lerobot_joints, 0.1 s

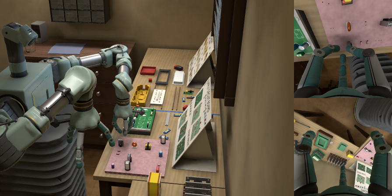R joints 119 60 -85 111 -123 146 88, 386 -319 318, 0 0 -100, 0 100 0, 142, tips 0 -82 147, 71 41 147, -71 41 147. L joints 94 44 -100 125 -122 98 -17, 400 180 70, 0 0 -100, 38 -93 0, 20, tips 0 18 146, 15 -9 147, -16 -9 147. Torso joints 293. Base. Camera 708 -1236 984, -12 88 -46, 99 14 0
{"right_j1.pos": 119.1, "right_j2.pos": 59.8, "right_j3.pos": -84.8, "right_j4.pos": 111.3, "right_j5.pos": -122.8, "right_j6.pos": 146.3, "right_j7.pos": 88.5, "right_grip.pos": 100, "right_thumb_x.pos": 0.0, "right_thumb_y.pos": -81.8, "right_thumb_z.pos": 146.7, "right_index_x.pos": 70.7, "right_index_y.pos": 40.8, "right_index_z.pos": 146.7, "right_middle_x.pos": -70.7, "right_middle_y.pos": 40.8, "right_middle_z.pos": 146.7, "left_j1.pos": 93.6, "left_j2.pos": 43.7, "left_j3.pos": -100.4, "left_j4.pos": 124.8, "left_j5.pos": -122.4, "left_j6.pos": 98.4, "left_j7.pos": -16.9, "left_grip.pos": 14, "left_thumb_x.pos": 0.0, "left_thumb_y.pos": 17.8, "left_thumb_z.pos": 146.3, "left_index_x.pos": 15.5, "left_index_y.pos": -8.9, "left_index_z.pos": 146.6, "left_middle_x.pos": -15.6, "left_middle_y.pos": -8.9, "left_middle_z.pos": 146.7, "t1.pos": 292.9, "forward.pos": 0.0, "left.pos": 0.0, "turn_left.pos": 0.0}

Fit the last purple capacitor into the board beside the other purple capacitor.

{"right_j1.pos": 119.0, "right_j2.pos": 59.8, "right_j3.pos": -84.8, "right_j4.pos": 111.3, "right_j5.pos": -122.7, "right_j6.pos": 146.3, "right_j7.pos": 88.5, "right_grip.pos": 100, "right_thumb_x.pos": 0.0, "right_thumb_y.pos": -81.8, "right_thumb_z.pos": 146.7, "right_index_x.pos": 70.7, "right_index_y.pos": 40.8, "right_index_z.pos": 146.8, "right_middle_x.pos": -70.7, "right_middle_y.pos": 40.8, "right_middle_z.pos": 146.8, "left_j1.pos": 88.9, "left_j2.pos": 30.5, "left_j3.pos": -94.3, "left_j4.pos": 122.2, "left_j5.pos": -126.0, "left_j6.pos": 104.2, "left_j7.pos": 16.9, "left_grip.pos": 14, "left_thumb_x.pos": 0.0, "left_thumb_y.pos": 17.8, "left_thumb_z.pos": 146.3, "left_index_x.pos": 15.6, "left_index_y.pos": -8.9, "left_index_z.pos": 146.5, "left_middle_x.pos": -15.7, "left_middle_y.pos": -8.9, "left_middle_z.pos": 146.7, "t1.pos": 292.9, "forward.pos": 0.1, "left.pos": -0.1, "turn_left.pos": 0.0}
